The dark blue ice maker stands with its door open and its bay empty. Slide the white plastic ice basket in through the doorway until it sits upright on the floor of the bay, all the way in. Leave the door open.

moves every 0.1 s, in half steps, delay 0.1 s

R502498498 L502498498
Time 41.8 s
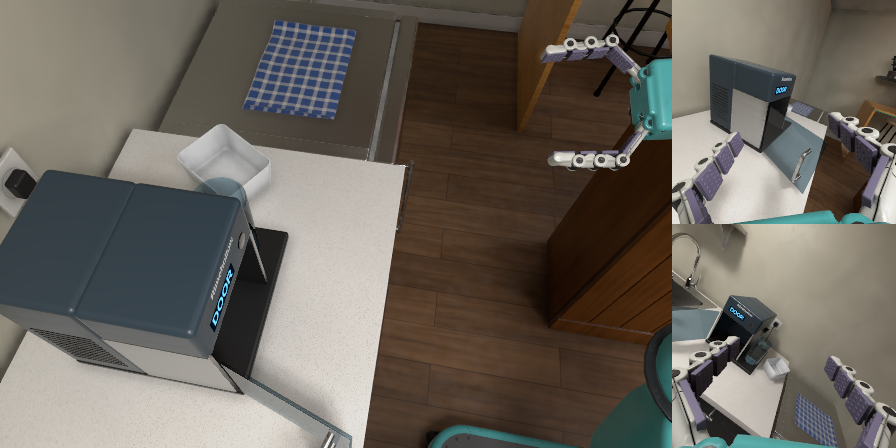C559 R558610357400507503500459591116e617538284 L476650249475507597586456525116e536565193

R502502498e500504502 L502502498
R502514498e500516502 L502514498e498518500
R502530500e500534502 L502530500e498534500
R502548500e500546508 L502548500e496552501
R502562500e502552521 L502562500e490564500
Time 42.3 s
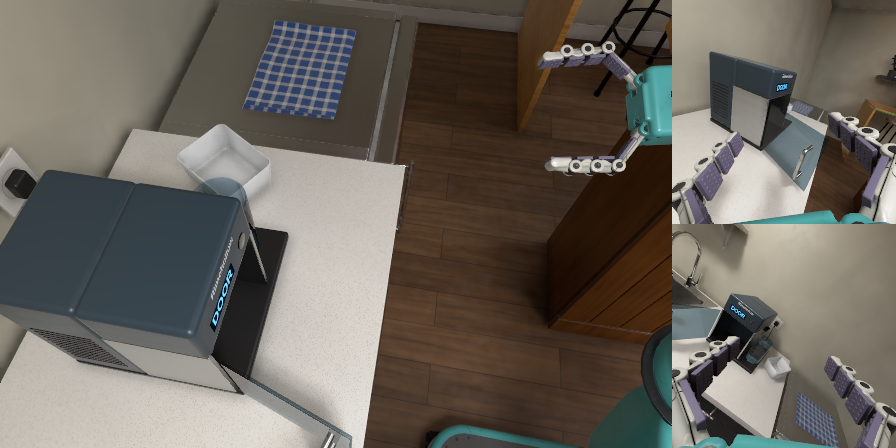C559 R558613357400507503500459591116e617540285 L476653249475507597586456525116e536567193

R502560498e500554518 L502560500e492564498
R502558498e500556510 L502558498e494562499
R504554499e500556502 L502554498e498558500
R504552499e500556500 L502550498e500556500
R502552498e500556500 L502552498e500556500
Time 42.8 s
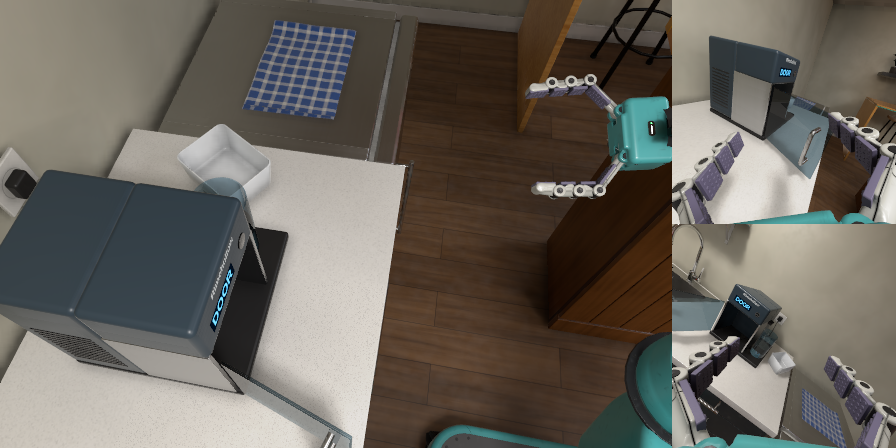C559 R558626357400507503500459591116e617551287 L476666249475507597586456525116e535580193

R502552500e500556498 L502550500e500556500
R502546498e498556487 L502546500e504552501
R502532498e498550479 L502532500e508538502
R502516498
hold
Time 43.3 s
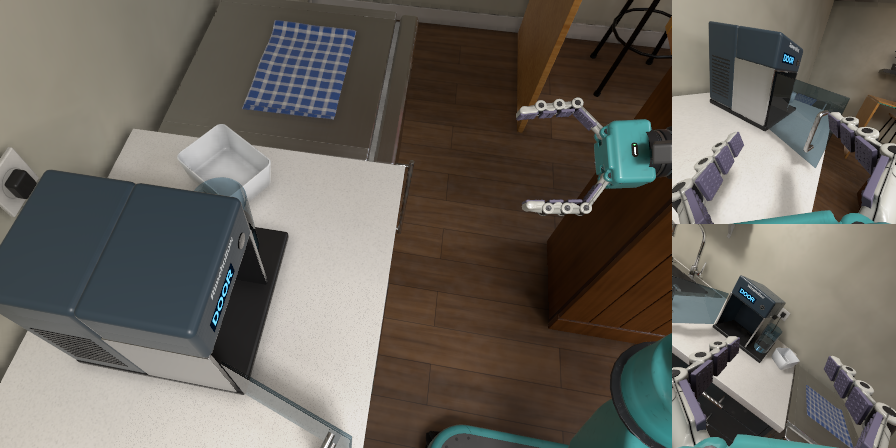C559 R558636357400507503500459591116e617562285 L476675249475507597586456525116e535590193

hold
hold
R482510511501496496460
R459520522500492490460
R429536537499486484460 L502498498
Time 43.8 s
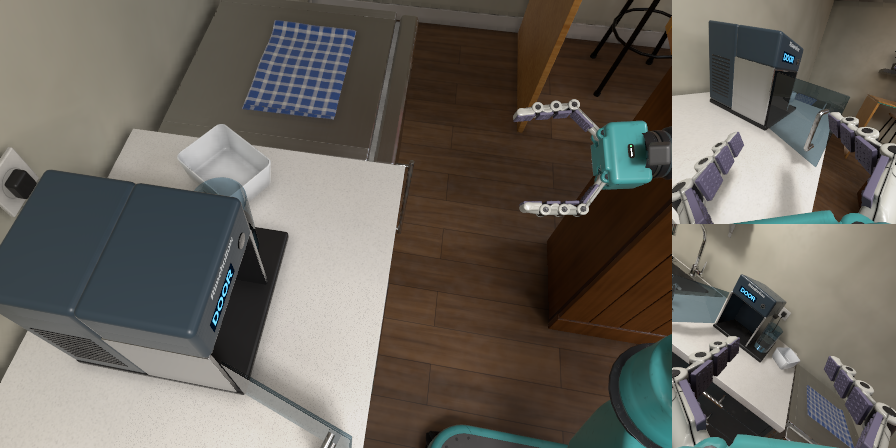C559 R557637357400508502498459591116e617564285 L476676249475507597586456525116e536591193

R409546547498482479460
R395554554498480477460
R391556558499480475476
R389558557499480473500
R389556557499480473500
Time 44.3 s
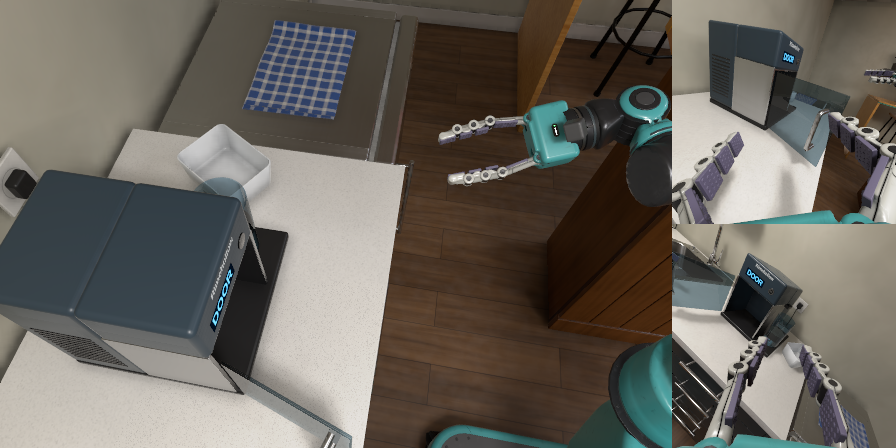C559 R537647368403522489480462590050e615565303 L476676249475507597586456525116e536591193

R389556557499480473500
R389556557499480473500
R389556557499480473500
R389556557499480473500
R389556557499480473500
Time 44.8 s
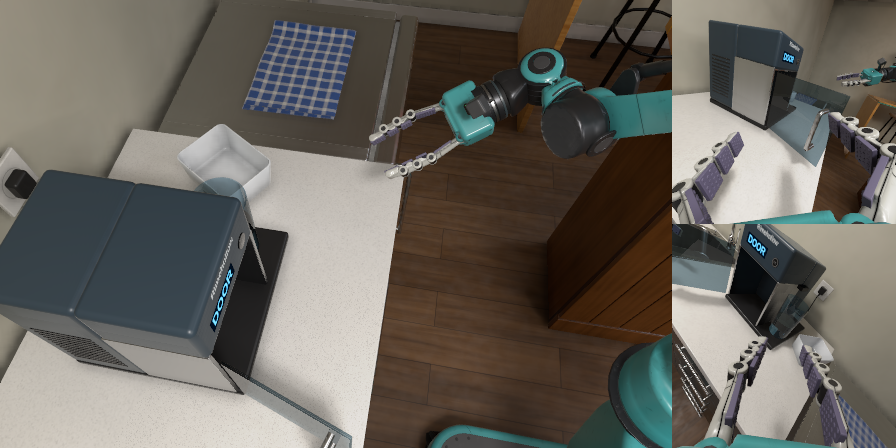C559 R514659380412540474460468586050e603571322 L476676249475507597586456525116e536591193

R389556557499480473500
R389556557499480475500
R389556557499480475500
R389556557501480476500
R389554555501480474500
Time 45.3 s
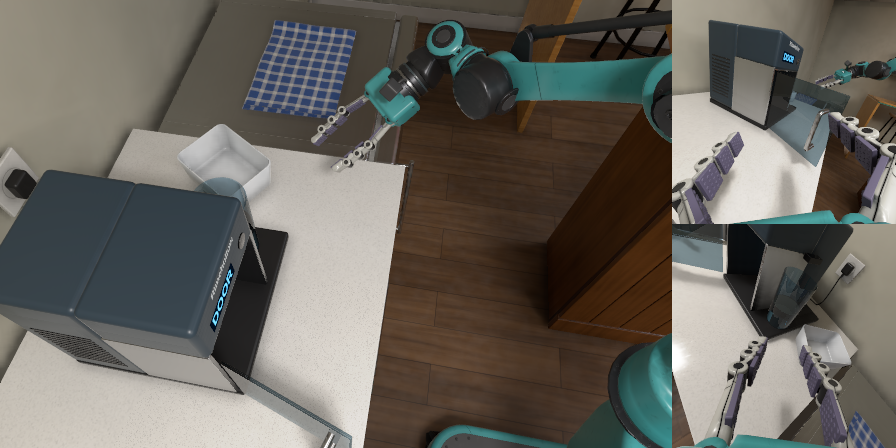C559 R490672392425554461443478579050e588585338 L477676249475507597586456526116e536591193

R391554556501480476500
R396550552501482476500
R414542544500486480500
R434532532501490486500
R464518517500494492500
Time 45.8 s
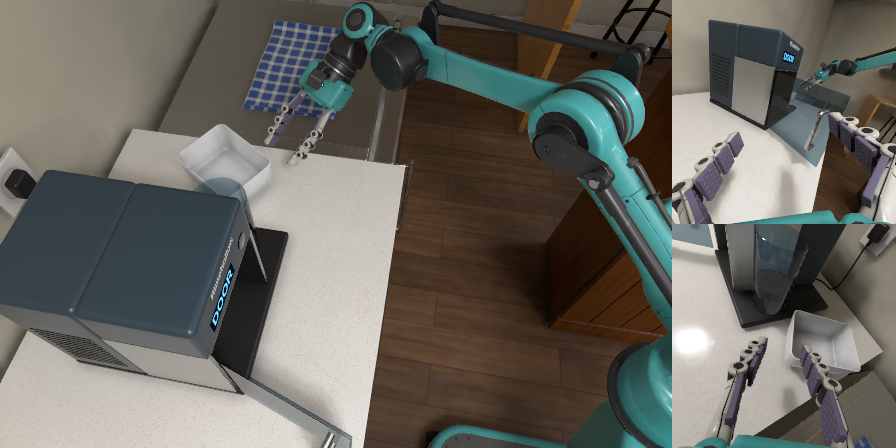C559 R469683404442565451429490570050e570612351 L476676249475508597586456526116e536591193

R484506507
hold
hold
hold
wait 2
R502494498
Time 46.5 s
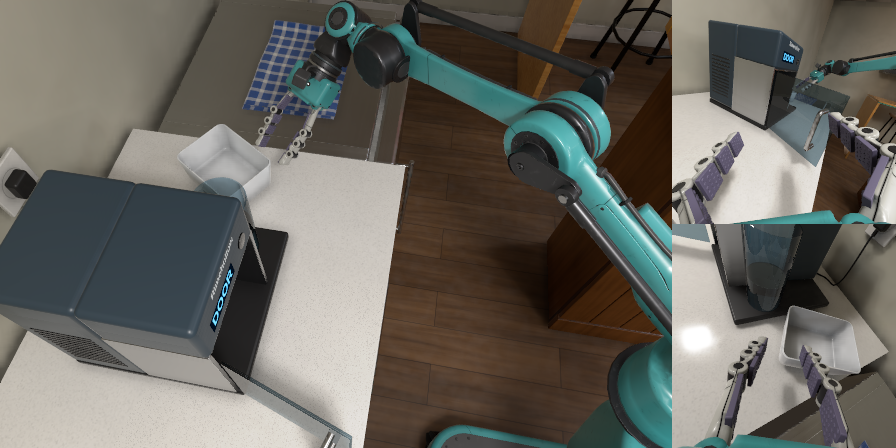C559 R466685405445567450428492569050e566623354 L477676249475507597586456525116e536591193

R503492496
R503490496
hold
R503494496
hold
hold
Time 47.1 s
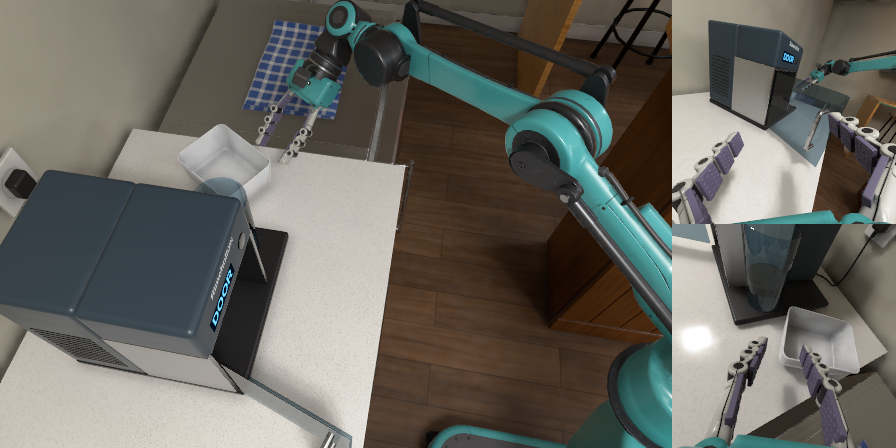C559 R466684405444567450428492569050e566622354 L477676249475507597586456525116e536591193

R492508488
R480522478
R466536467502500500500
R457544461
R457546461
R462542464
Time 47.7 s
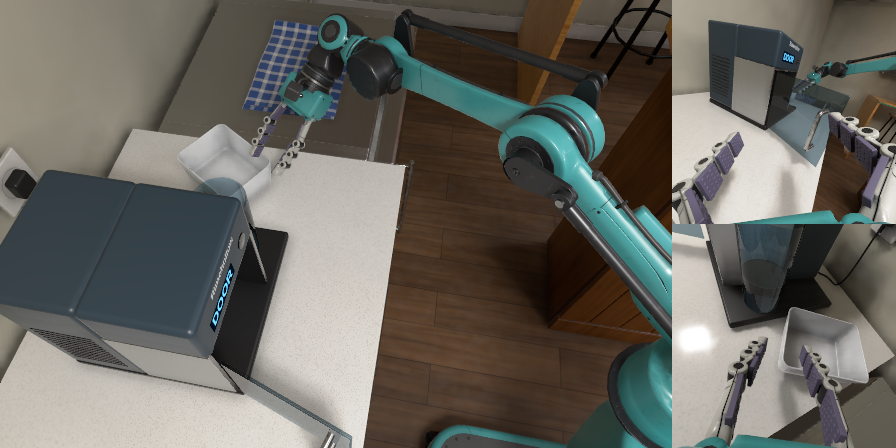C559 R461690401444567450428491569050e564624353 L476676249475507597586456525116e536591193

R469534469
R476524475
R487514483
hold
hold
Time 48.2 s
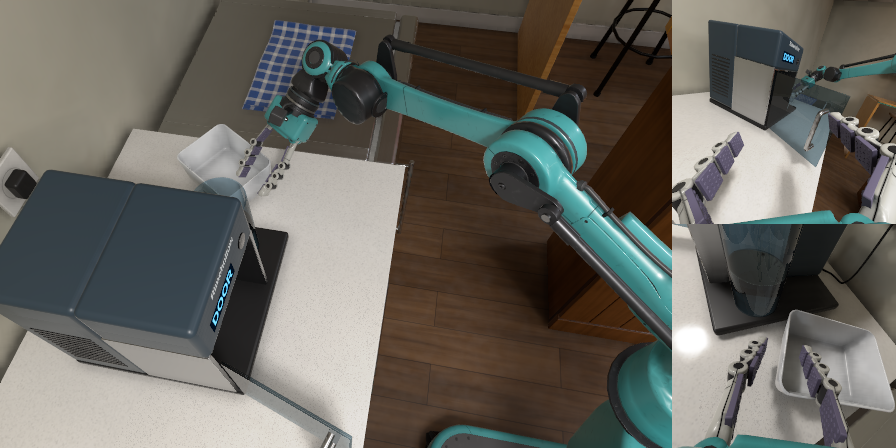C559 R455697396444567451428491569050e560628351 L476676249475507597586456525116e536591193

R501496496500498500460
R501496496500498500460
R501496496500500500460
R502496498500500500460
R502494498500500500467
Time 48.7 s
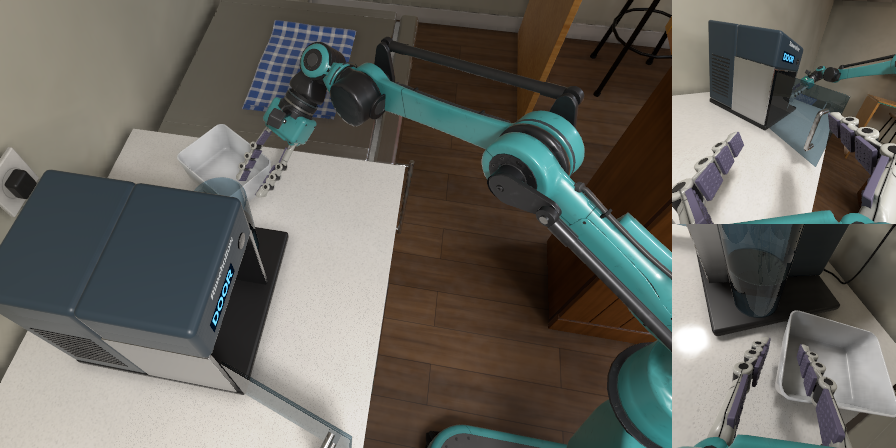C559 R454698395445567450428491568033e560628351 L477676249475507597586456525116e536591193

hold
hold
hold
hold
hold
R503474496
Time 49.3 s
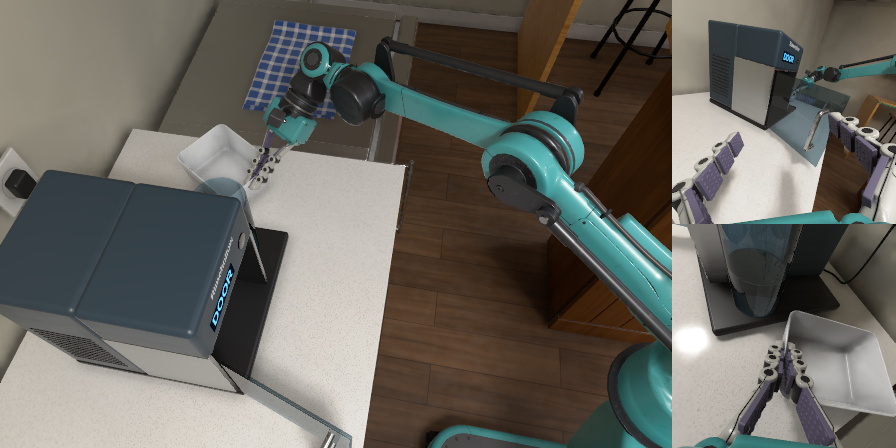C559 R454697395445567450428491568002e560628351 L477676249475507597586456525116e536591193

R503454496
R503440496
R503440496502500502500
R502456498
hold
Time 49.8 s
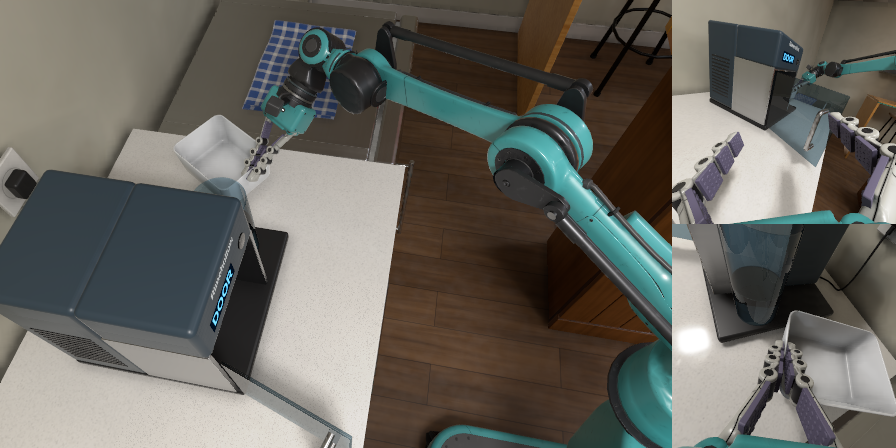C559 R454689395445567450428491568002e560624350 L477676249475507597586456525116e536591193

hold
R500494498
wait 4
R501496496
hold
hold
R525494489500504500500
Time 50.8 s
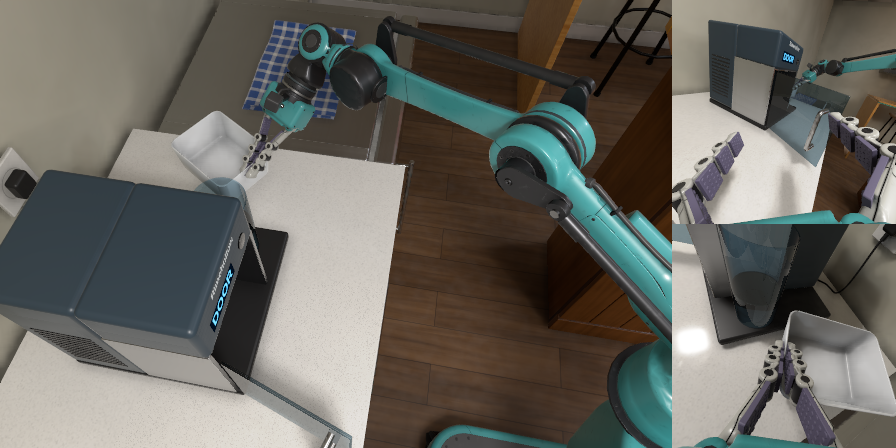C559 R454688395445567450428491568002e561623350 L477676249475507597586456525116e536591193

R549494477500508500500
R583492464500514500500
R604492451500518500500
R616492440500520500500
R618494430500520500500
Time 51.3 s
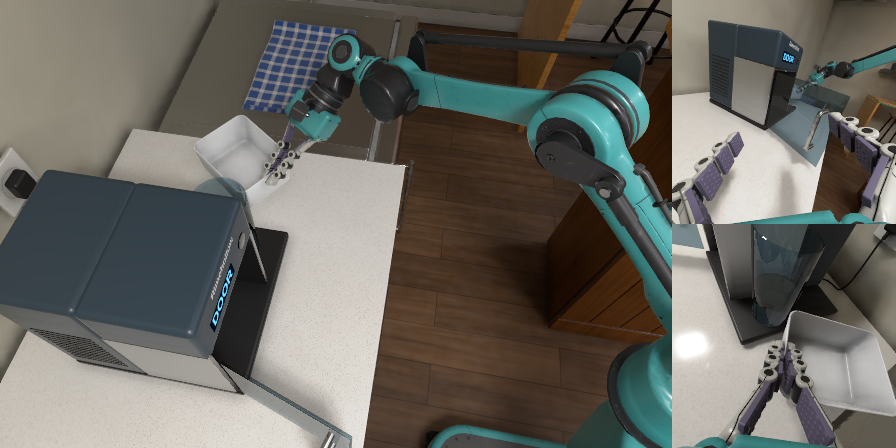C559 R467687390440566455434491575002e567607346 L477676249475507597586456525116e536591193

R612496420500522498500
R605496413500522498500
R595496403500524498500
R587496393500524500500
R572498384500524500500
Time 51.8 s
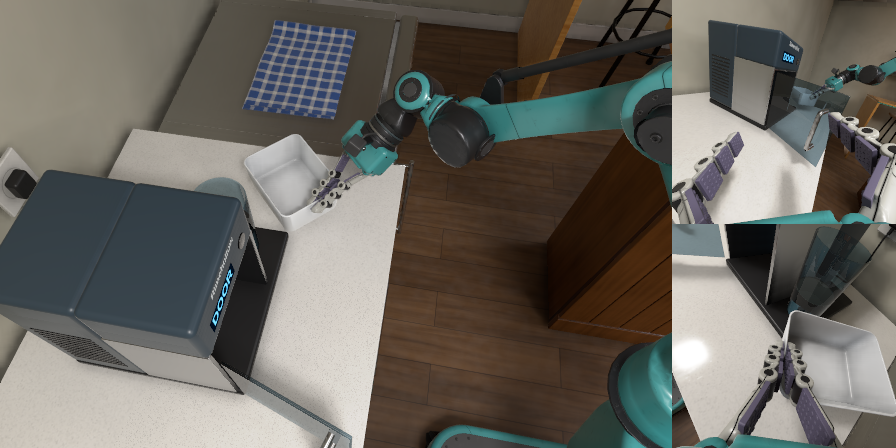C559 R488687373433567466448491585002e581585333 L477676249475507597586456525116e536591193

R559498377500526500500
R544500372500526500500
R531500367500524500500
R517500365500524500500
R505500364498522500500
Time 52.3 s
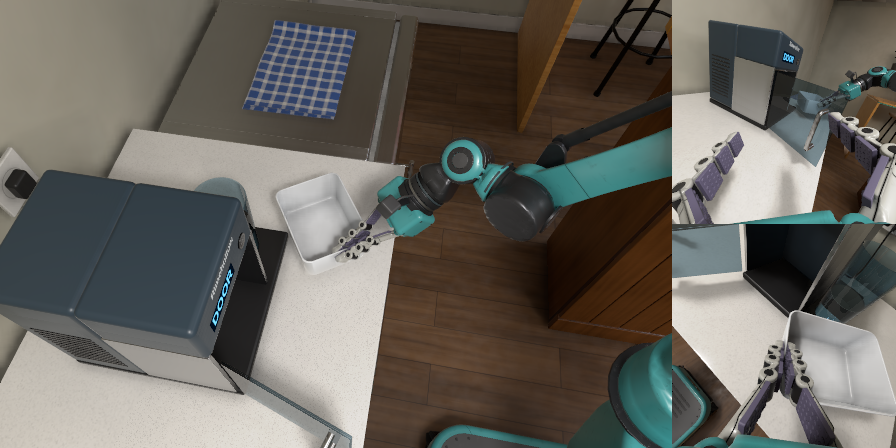C559 R498688347428567479464490593002e589574317 L476676249475507597586456525116e536591193

R492500366498522500500
R484500368500522500500
R473500370500520502500
R467500371500520502500
R460502376500518502500
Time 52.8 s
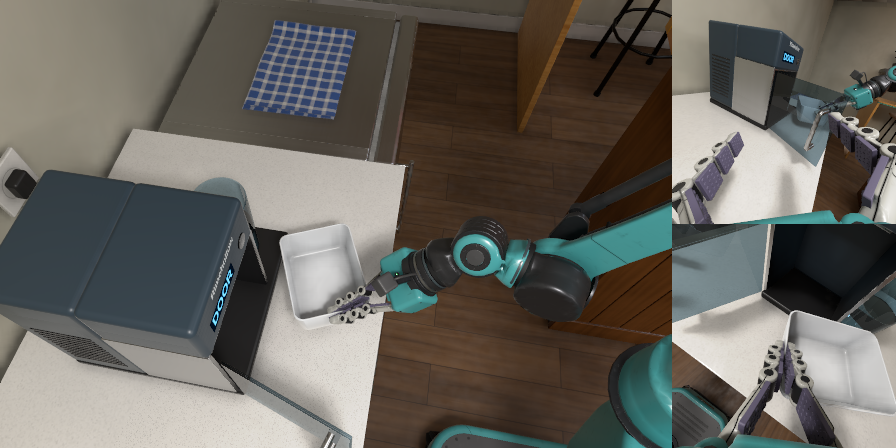C559 R495689320426567491480491598002e590569303 L476676249475507597586456525116e536591193

R457502381500516502500
R463500401500514502500
R470498425500510502500
R483496454498506502500
hold
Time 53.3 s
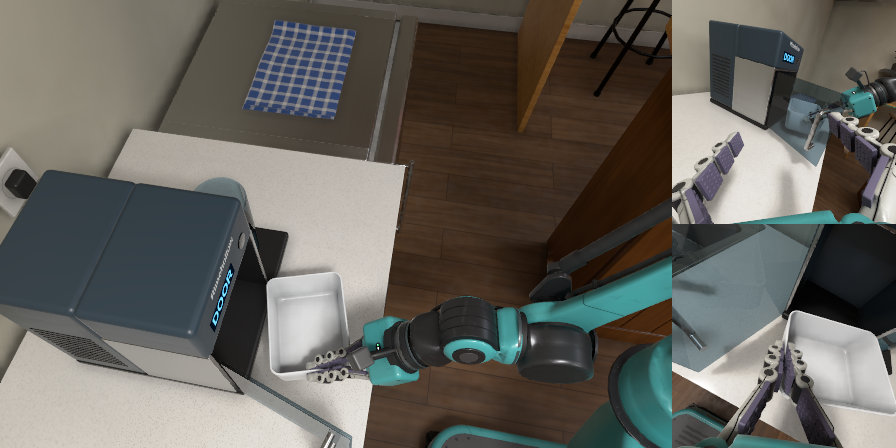C559 R486690299426567499491490599002e586570293 L476676249475507597586456525116e536591193

hold
hold
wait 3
R504498503502500500500
R503498505
R503498505
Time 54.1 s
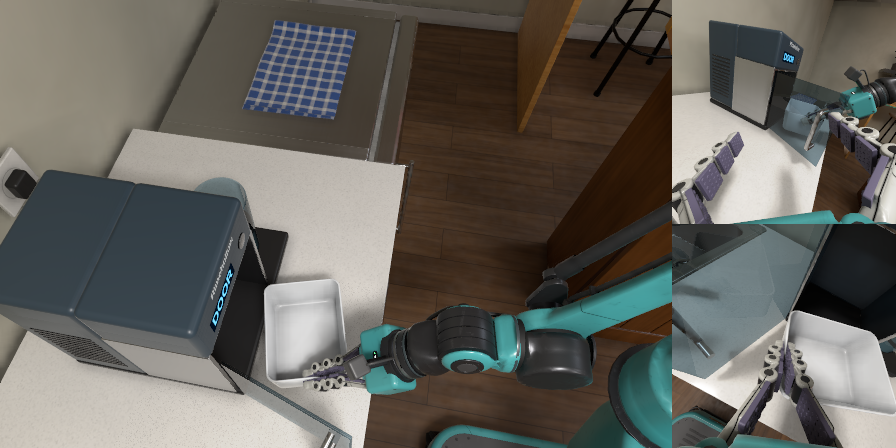C559 R486690297425567499491491599002e585570292 L476676249475507597586456525116e536591193

hold
hold
hold
R481498504
R459498510
R434500515
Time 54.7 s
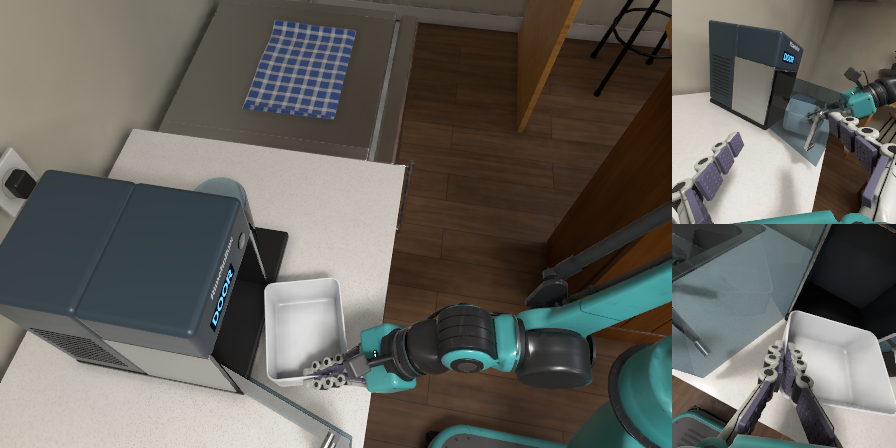C559 R485690298425567499491491599002e585570292 L477676249475507597586456525116e536591193

R421502517
R419502518500500500500
R423504517
R436504514
R447504510
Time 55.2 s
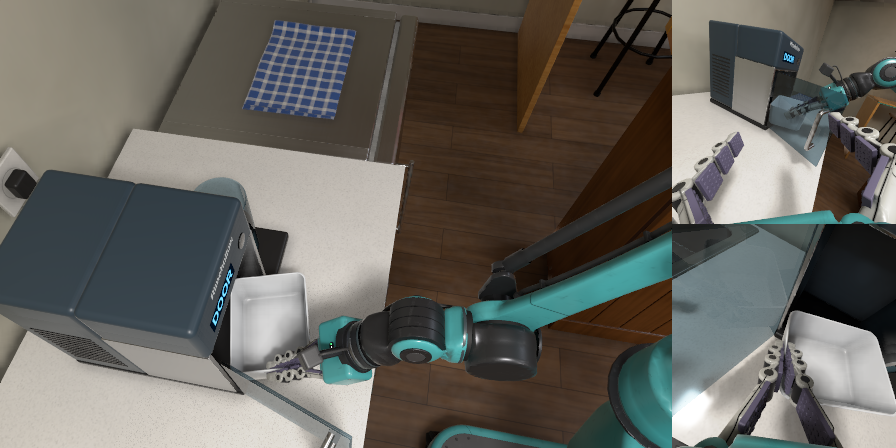C559 R470691301426567499491491599002e577574294 L476676249475507597586456525116e536591193

R466502507
R481500504500498502510
R493498503
R498498502500500500500
hold
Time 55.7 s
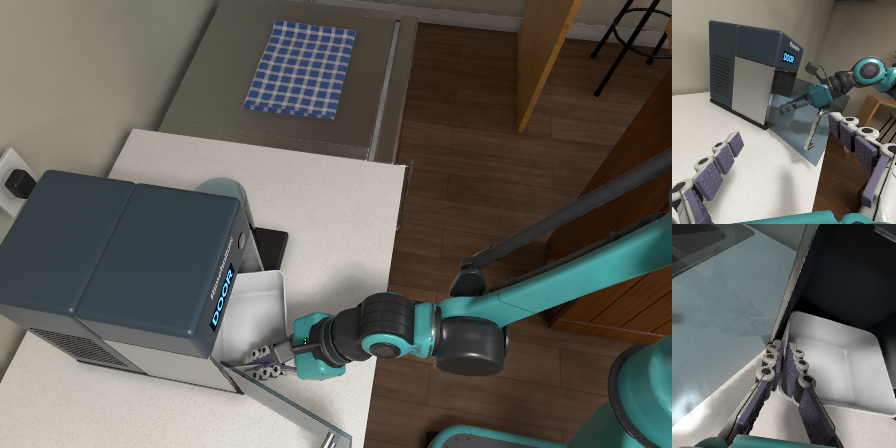C559 R462692303425567499490491599015e572576295 L476676249475507597586456525116e536591193

hold
hold
R522480500498500500500
R542462502496502499500
R565444503494502501500
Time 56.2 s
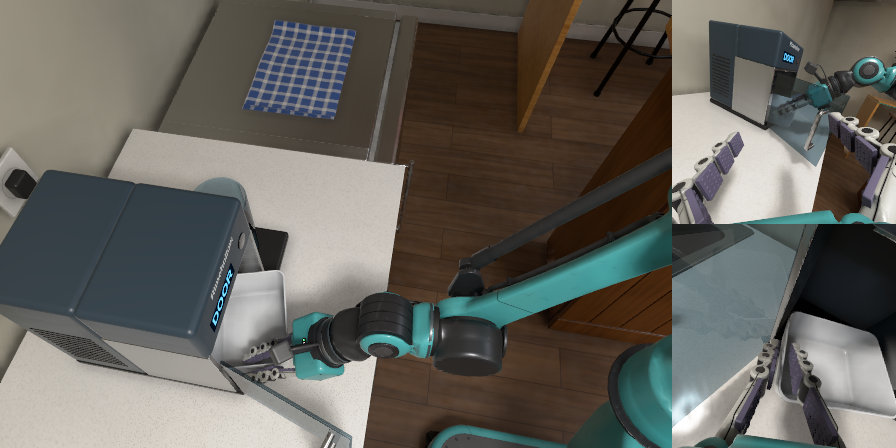C559 R462692303426567499491492599016e572576295 L476676249475507597586456525116e536591193

R574436507492504500534
R579446524484508499500
R577464544476512499500
R573484564467516500500
R567500573462518498500
